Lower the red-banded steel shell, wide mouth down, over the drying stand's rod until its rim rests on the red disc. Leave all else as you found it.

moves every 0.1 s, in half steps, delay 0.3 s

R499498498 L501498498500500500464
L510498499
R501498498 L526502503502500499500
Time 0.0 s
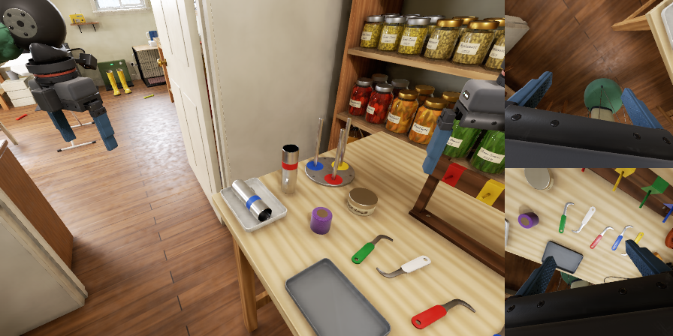C535 R581557326500600500593500464110e628518209 L415559366500600500593500464110e302524312

L557506508504500499500
L590512512508500498500
R501498498 L616514517510502497500e590478562
L630516521511502495500e599478564
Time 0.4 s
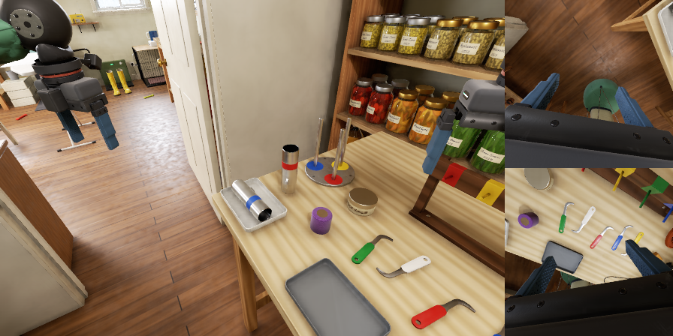C535 R581557326500600500593500464110e628518209 L419560366500600501593500464079e304523313

R501496496 L639518522515502493500e608484565
L639520522517502493500e611492562
L635518524519502492500e614494557
L635518524520502492500e612496551
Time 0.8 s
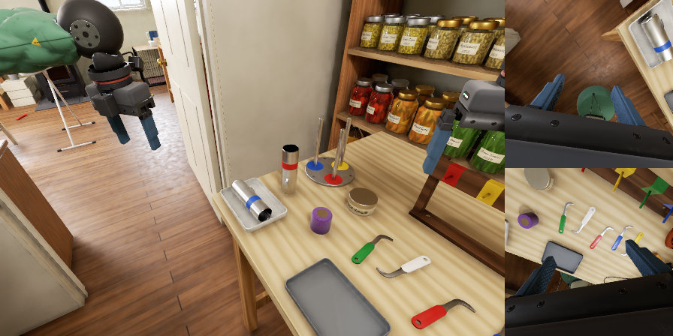C535 R581557326500600500593500464110e628518209 L443563370503600507593500464074e319519323

L635518526522502491500e613500547
L633520526522502491500e616506544
L636520527524502490500e619506539
R496496499 L635522530526502488500e615510534
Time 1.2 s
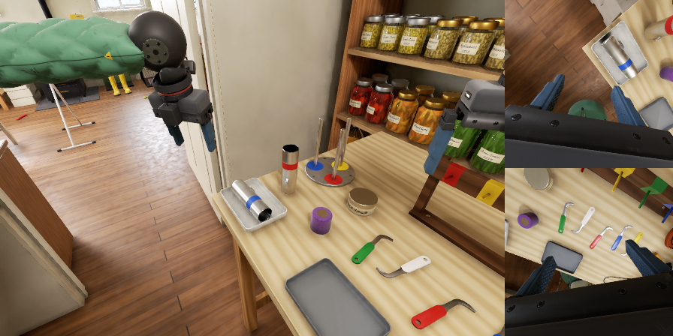C535 R582557326500600500593500464110e628518209 L468567374507598517593500463074e341517333

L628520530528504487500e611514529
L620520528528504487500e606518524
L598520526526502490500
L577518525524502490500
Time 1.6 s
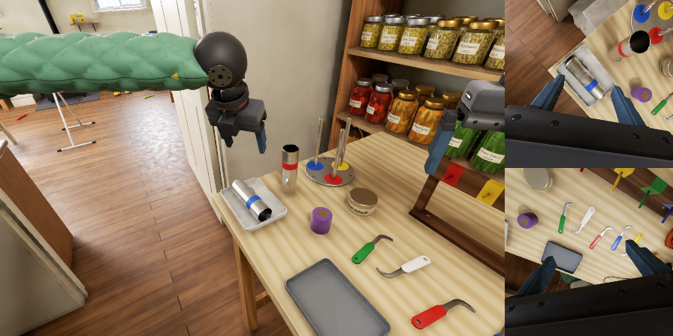C535 R582557326500600500593500464110e628518209 L499573380515593534592500461074e363516340

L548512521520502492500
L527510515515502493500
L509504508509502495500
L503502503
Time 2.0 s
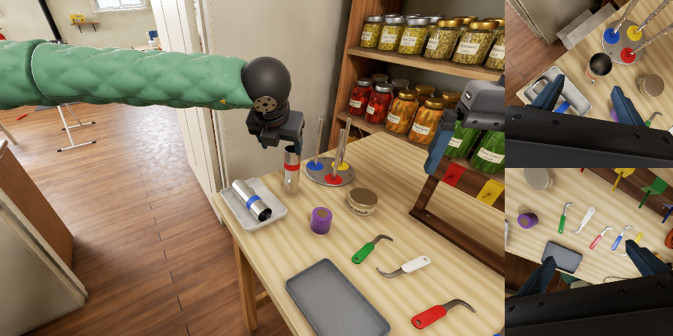C535 R582557326500600500593500464110e628518209 L519577385521585549591500459074e380518343

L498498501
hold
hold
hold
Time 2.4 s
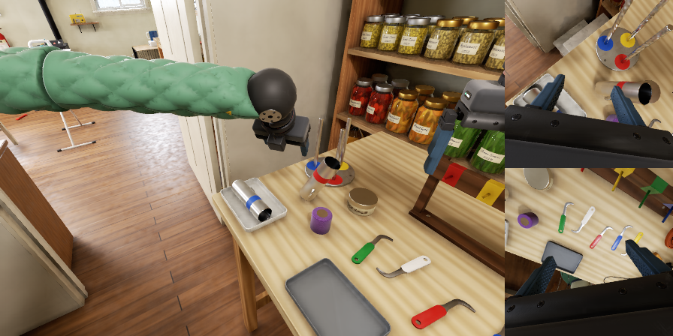C535 R581557326500600500593500464110e628518209 L522579386524582553591500458074e383520343

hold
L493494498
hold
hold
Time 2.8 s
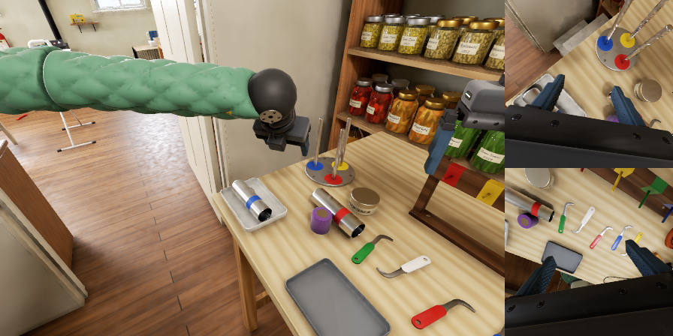C535 R582557326500600500593500464110e628518209 L522579386524581553591500458074e383520343

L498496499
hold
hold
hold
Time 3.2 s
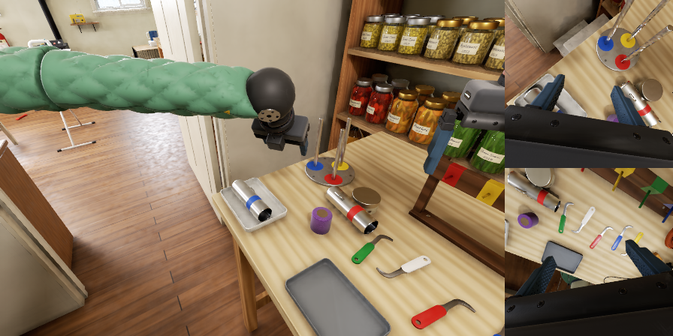C535 R581557326500600500593500464110e628518209 L521579386524581553591500458074e382520343

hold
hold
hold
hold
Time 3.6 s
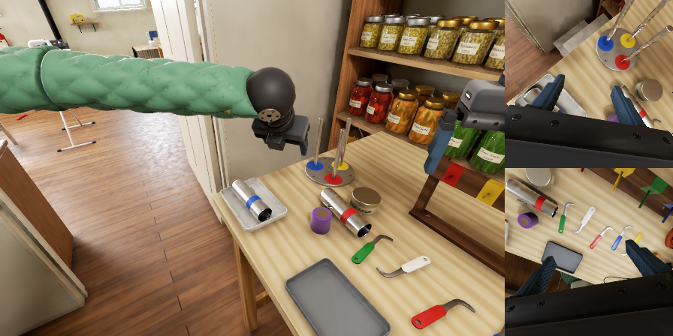C535 R581557326500600500593500464110e628518209 L521579387524581553591500458074e382519343

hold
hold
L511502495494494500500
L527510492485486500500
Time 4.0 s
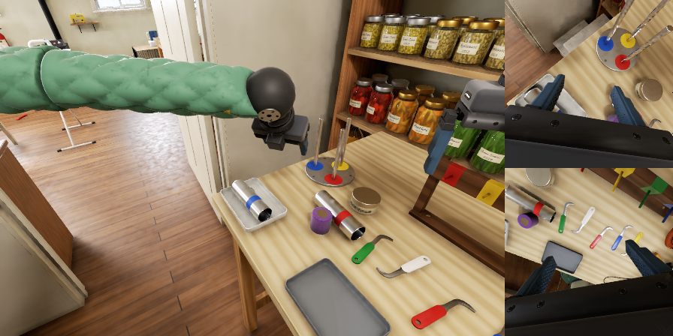C535 R581557326500600500593500464110e628518209 L521579387524581553591500458074e382519343

L546522488473474500500
R499498498 L556530485462464499500
L559536480452456500500
L552536480448452501500
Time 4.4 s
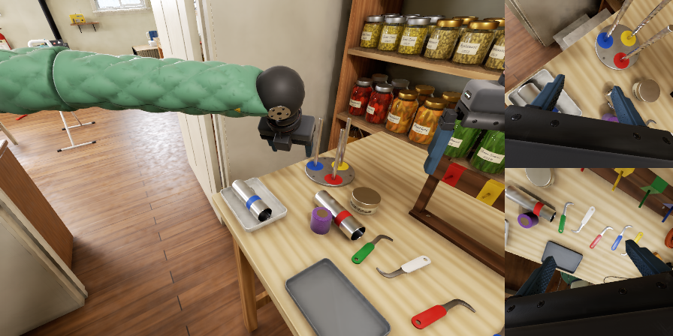C535 R581557326500600500593500464110e628518209 L524580386521584550593499462074e386520344

L547534477448452499500
L542534479448452499500
L535534479450454501500
R496496499 L530528482456458501500
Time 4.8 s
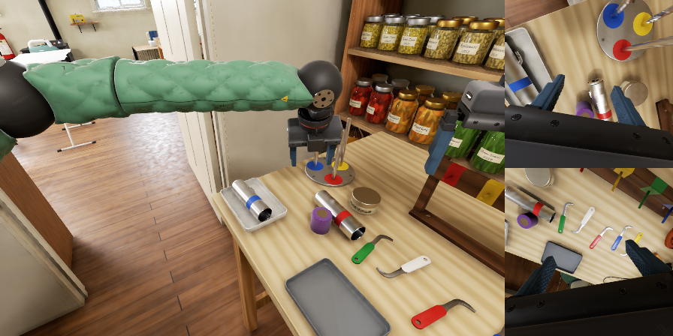C535 R582557326500600500593500464110e628518209 L537588382508597522600493497074e405527344

L521522485464466498500
L513516488470472499500
L503510491479482500500
L502504493487490500500
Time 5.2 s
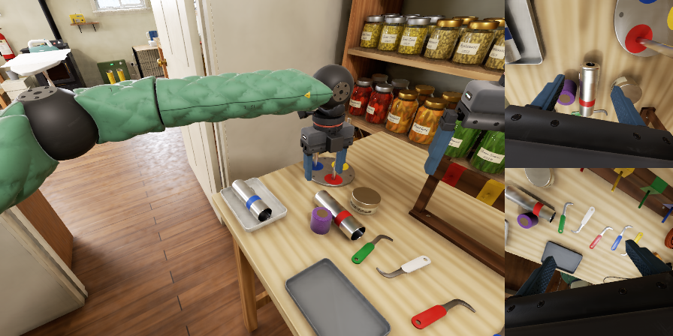C535 R582557326500600500593500464110e628518209 L544595378505599490595499530074e419537343

L499500496496496499500
hold
hold
L498496499
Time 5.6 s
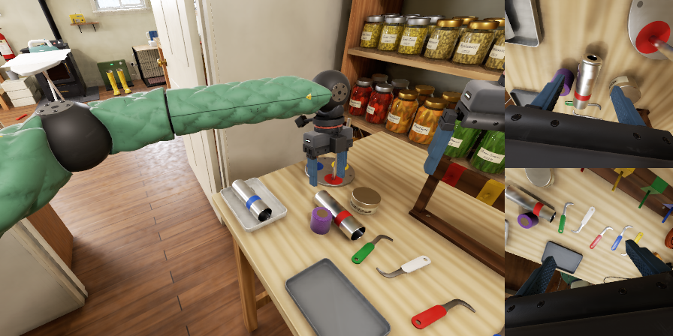C535 R581557326500600500593500464110e628518209 L546597377506597478591503540074e423543343

hold
hold
hold
L499496498
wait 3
L496510495
L498526492
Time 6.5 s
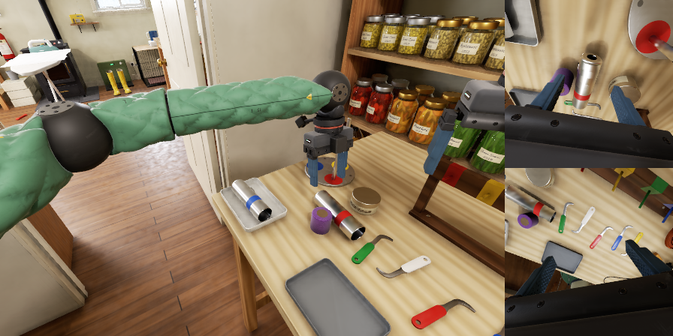C535 R581557326500600500593500464110e628518209 L546597376506597477591503541074e423543343

L500546487e522530497
L504558484
L503560482
L500550485500500500486
L499532490
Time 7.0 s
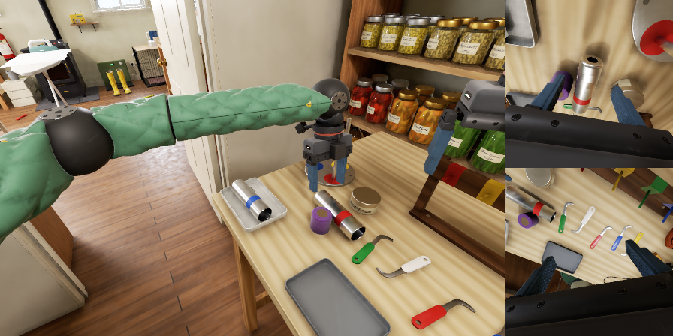C535 R581557326500600500593500464110e628518209 L546603375506597477591504541074e423545343

L498516494
L499506496
hold
hold
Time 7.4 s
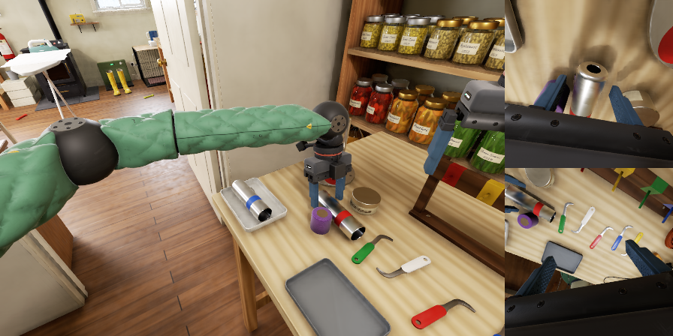C535 R582557326500600500593500464110e628518209 L547614373506597477591504541060e423550343

L498496499499500498471
hold
hold
hold
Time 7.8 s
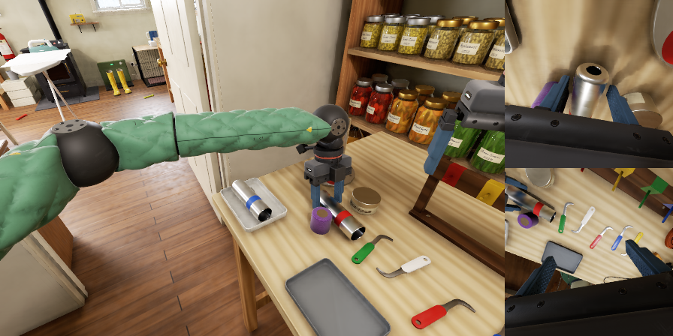C535 R581557326500600500593500464110e628518209 L547615372506597477591504541060e423551343

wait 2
L498480501502500501500
L499458504509502501500
L500418513523508501500
L500386521540514502500
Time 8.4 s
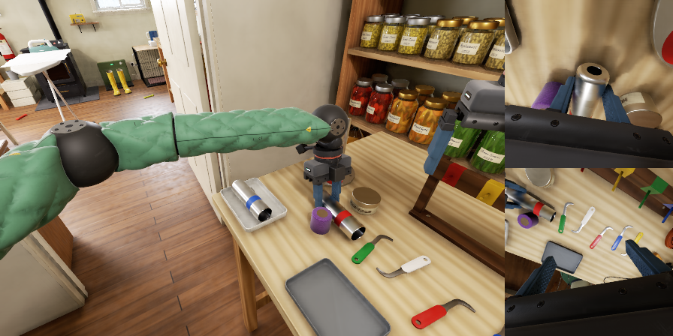C535 R581557326500600500593500464110e628518209 L547615372507597477591503541043e423551343

L500360527556518506500
L499356530565520507500e514382479
L499358532569522508500
L500362535571524507500
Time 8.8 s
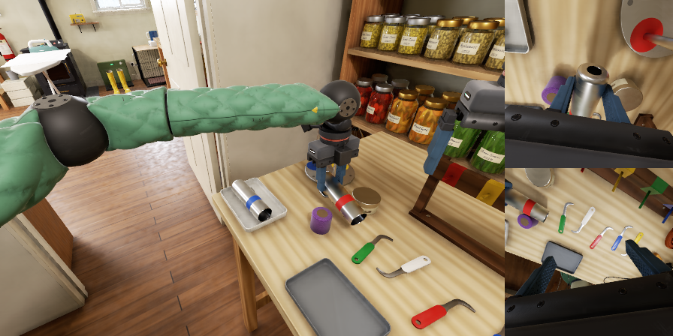C535 R581557326500600500593500464110e628518209 L548598376504600498594497534043e422540343

L505368538572524509500
L506378540571524507500
L510386541571524507500
L513392544573524507500
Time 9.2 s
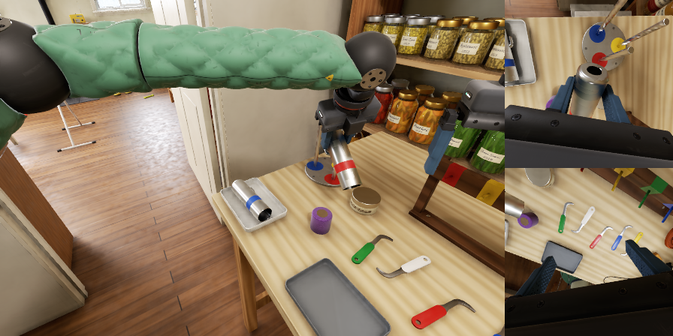C535 R582557326500600500593500464110e628518209 L548570383504589545598488515043e421514338

L520412546567522507500
L525432549561520507500
L527460548550516506500
L527480546541514504500
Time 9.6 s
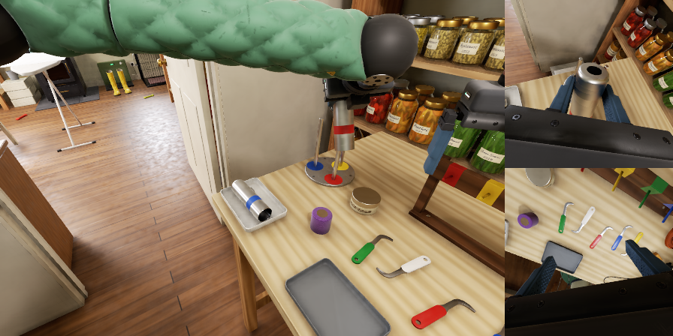C535 R581557326500600500593500464110e628518209 L552548392511556582599491493043e420497332

L521496533528508502500
L513502521515506502500
L505500509506502500500
hold
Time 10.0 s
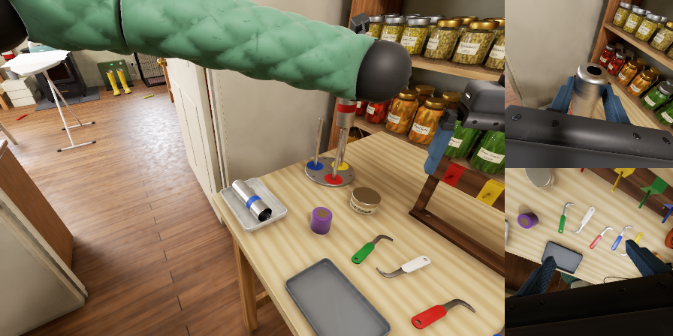C535 R582557326500600500593500464110e628518209 L558541402520528594598498480043e424494329

hold
hold
L498498499
hold
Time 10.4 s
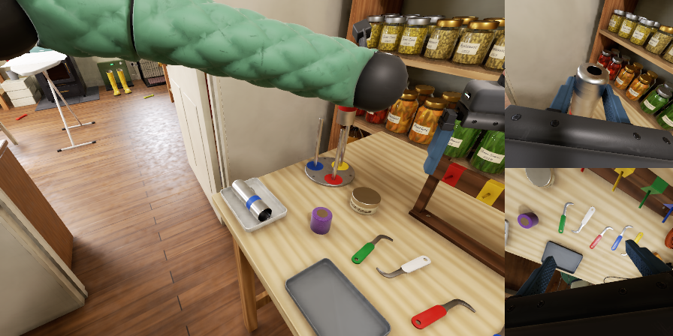C535 R581557326500600500593500464110e628518209 L560541403521523595598499478043e426495329

L498498499
L496498499
hold
hold
hold
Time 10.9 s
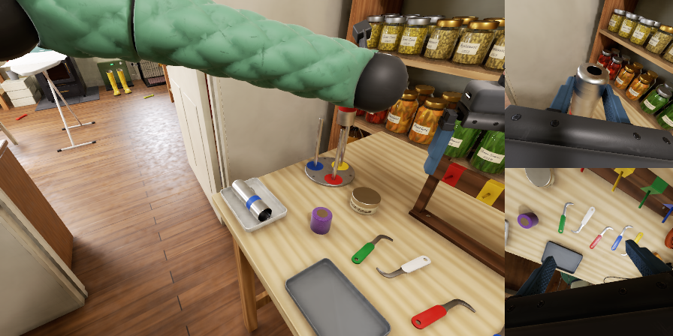C535 R582557326500600500593500464110e628518209 L560542404521524595598499479043e426495329

L498510499
L498528499502500501500
L497558497
L497584497
L498606499
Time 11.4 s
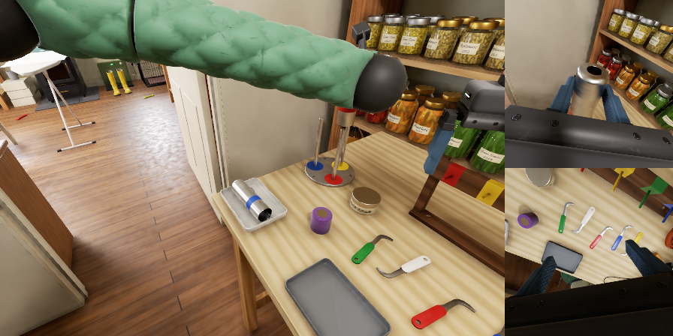C535 R581557326500600500593500464110e628518209 L560542404521524595598499479043e426496330

L498608499
L495604497500502500500
R497496497 L497588497
L498562499
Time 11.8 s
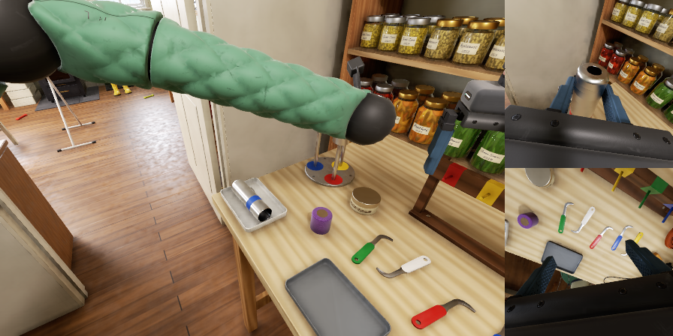C535 R581557326500600500593500464110e628518209 L560559404521523595598500478043e429504332

L497544497
L497528497
L497524497
L498520499
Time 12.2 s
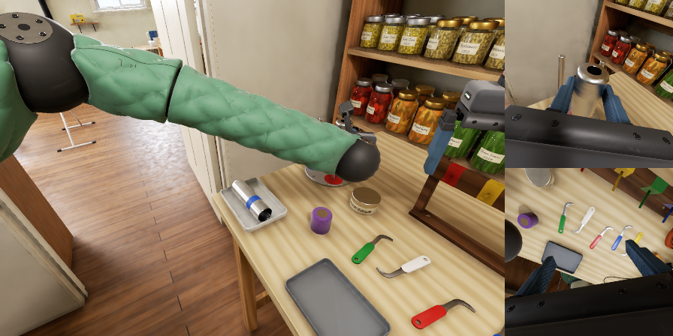C535 R581557326500600500593500464110e628518209 L560577404522523595597500478043e432514335

L496520501
L496520499
L498516499
L497512497
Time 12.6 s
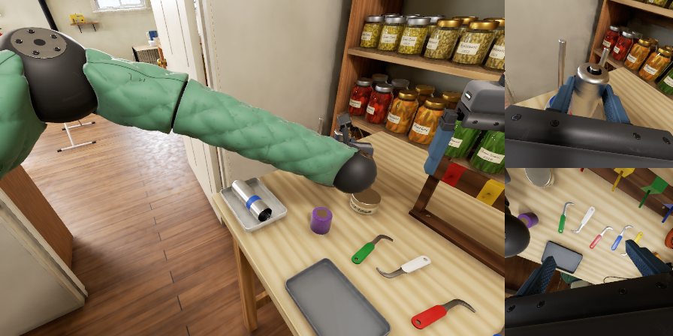C535 R582557326500600500593500464110e628518209 L560584403522523595597500478043e433517336

L498506499
hold
hold
L498500499500500500531
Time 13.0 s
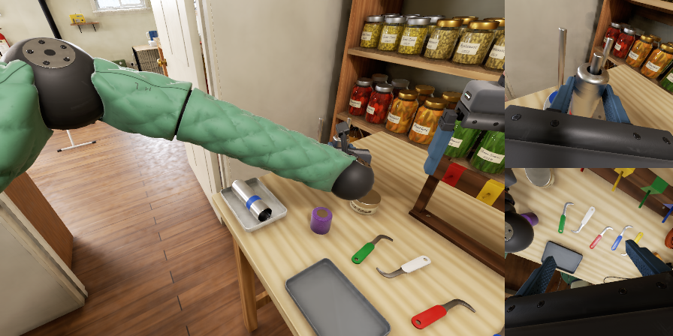C535 R581557326500600500593500464110e628518209 L560588404522523595597500478043e434520336

hold
hold
hold
hold
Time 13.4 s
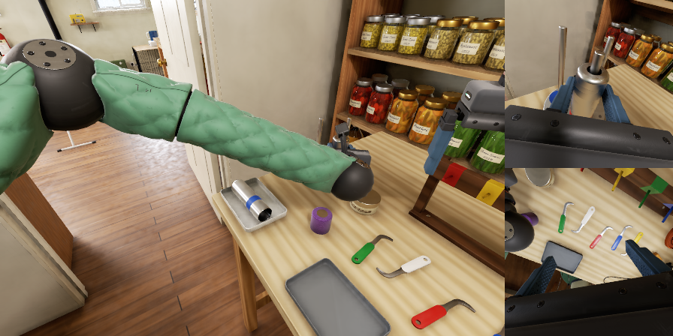C535 R581557326500600500593500464110e628518209 L560589404522523595597500478043e434520336

hold
L495492491
L491490478
L488480455
L484468434
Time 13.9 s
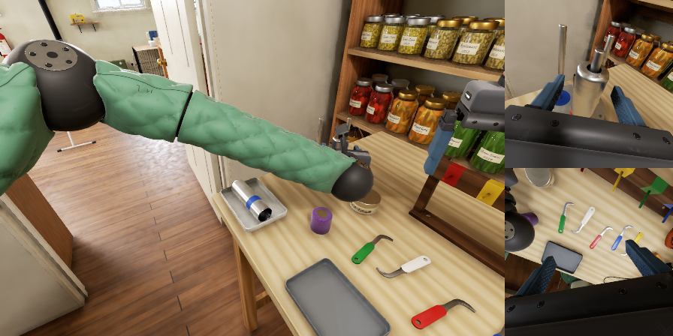C535 R582557326500600500593500464110e628518209 L560589404522523595597500478074e434521336

L482456422
L484448427e501466489
L488454447
L493464464
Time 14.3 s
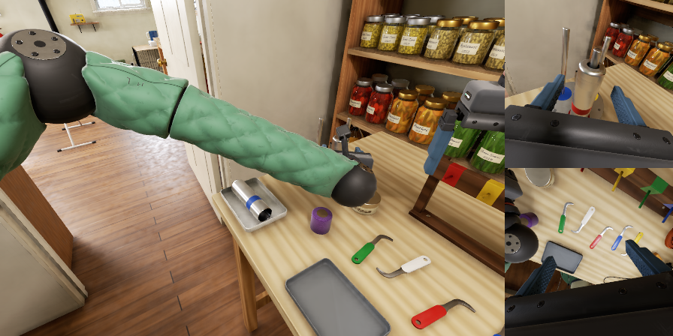C535 R582557326500600500593500464110e628518209 L558586396522523595597500477074e432516336

L494480481
hold
hold
hold
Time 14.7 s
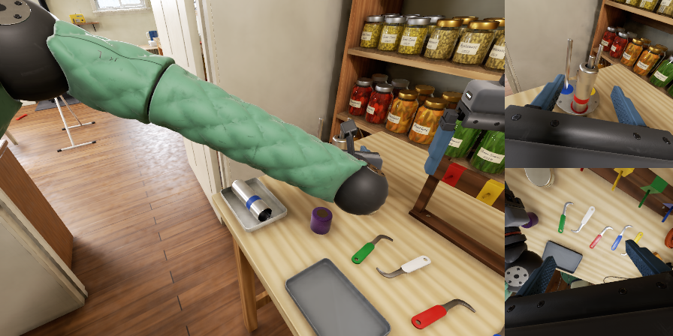C535 R581557325500600500593500464110e628518209 L555578385522523595597500477074e429508334

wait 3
L498496499
L498494499
hold
hold
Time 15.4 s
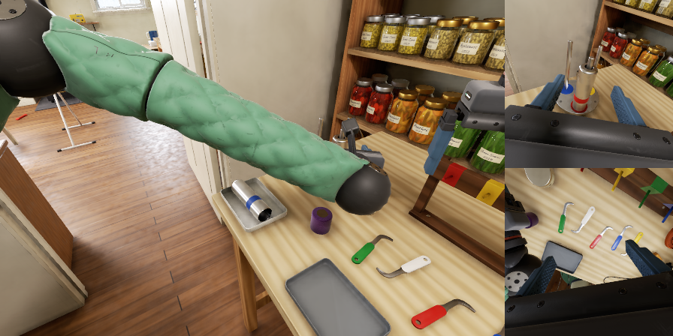C535 R581557326500600500593500464110e628518209 L555577383522523595597500478074e429507334

hold
hold
hold
hold
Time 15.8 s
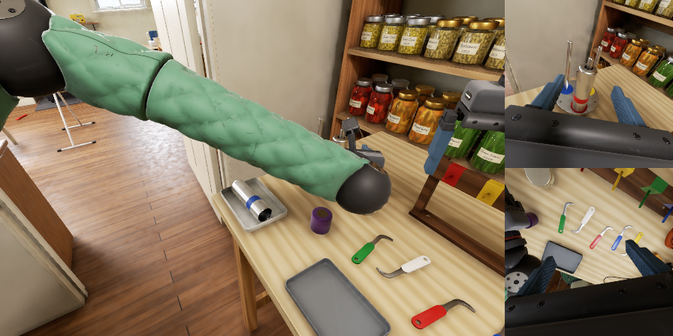C535 R582557326500600500593500464110e628518209 L555577383522523595597500478074e429507334

hold
hold
hold
hold
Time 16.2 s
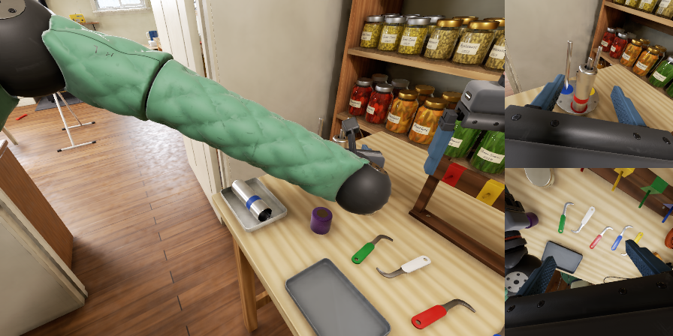C535 R582557326500600500593500464110e628518209 L555577383522523595597500478074e429507334

hold
hold
hold
hold
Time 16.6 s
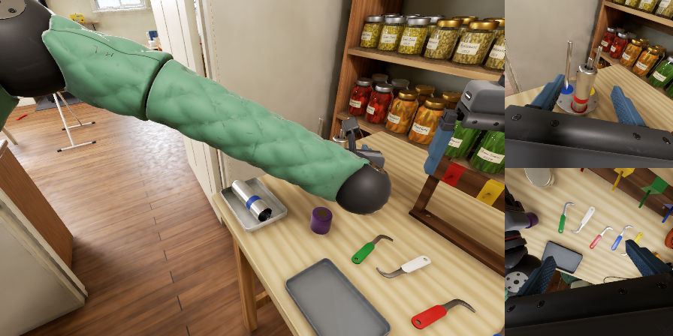C535 R582557326500600500593500464110e628518209 L555577383522523595597500478074e429507334

done
